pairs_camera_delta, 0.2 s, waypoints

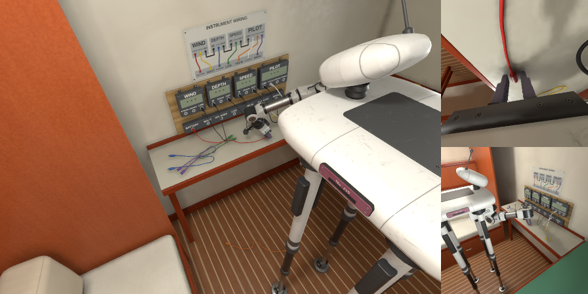R 276 -69 1334, 54 44 72, -44 -58 69, 25. Base. Camera 1705, -11 -72 -68

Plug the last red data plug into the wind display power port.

position x=+0 y=+1 z=+1 rotation rx=-0.1 ry=+0.0 rz=+0.0 grip=-25
